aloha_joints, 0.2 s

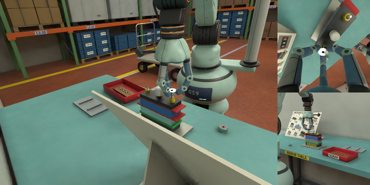R joints -4 18 97 -1 56 -166, 475 31 148, 0 0 -100, -99 16 0, 22, tips 0 -20 146, 14 9 145, -18 8 146. Torso joints 227. Base. Camera 898 211 357, -74 -52 -42, -55 83 -7
[-0.066, 0.307, 1.699, -0.017, 0.969, -2.905, 0.15, 0.000, -0.020, 0.146, 0.014, 0.009, 0.145, -0.018, 0.008, 0.146, 0.227, 0.000, 0.000, 0.000]

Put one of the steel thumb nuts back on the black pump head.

[-0.066, 0.312, 1.708, -0.018, 0.955, -2.904, 0.05, 0.000, -0.004, 0.138, 0.000, -0.001, 0.136, 0.001, -0.004, 0.134, 0.227, 0.000, 0.000, 0.000]
